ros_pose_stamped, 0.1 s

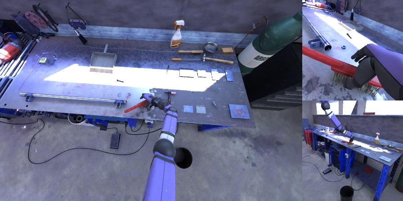R 554 93 938, -11 41 -91, 86 50 12, 64, tips 15 8 122, 21 87 123, 4 87 123, -12 87 120, -28 89 104. Base. Head 5 69. Camera 256 4 1755, 36 3 -93, 8 -100 0
pose: {position: {x: 0.5539, y: 0.0934, z: 0.9379}, orientation: {x: -0.474, y: -0.854, z: -0.155, w: 0.152}}
gripper: {position: 0.0643}
thumb: {thumb_x: 0.0151, thumb_y: 0.0079, thumb_z: 0.1222}
index: {index_x: 0.0211, index_y: 0.0874, index_z: 0.1230}
middle: {middle_x: 0.0042, middle_y: 0.0871, middle_z: 0.1227}
ring: {ring_x: -0.0122, ring_y: 0.0874, ring_z: 0.1196}
little: {little_x: -0.0279, little_y: 0.0887, little_z: 0.1044}
base: {forward: 0.0000, left: 0.0000, turn_left: 0.000}
head: {pan: 0.080, tilt: 1.200}

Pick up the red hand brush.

pose: {position: {x: 0.5538, y: 0.0934, z: 0.9380}, orientation: {x: -0.474, y: -0.854, z: -0.155, w: 0.152}}
gripper: {position: 0.0545}
thumb: {thumb_x: 0.0151, thumb_y: 0.0133, thumb_z: 0.1222}
index: {index_x: 0.0211, index_y: 0.0845, index_z: 0.1230}
middle: {middle_x: 0.0042, middle_y: 0.0826, middle_z: 0.1227}
ring: {ring_x: -0.0122, ring_y: 0.0840, ring_z: 0.1196}
little: {little_x: -0.0279, little_y: 0.0848, little_z: 0.1054}
base: {forward: 0.0002, left: 0.0000, turn_left: 0.000}
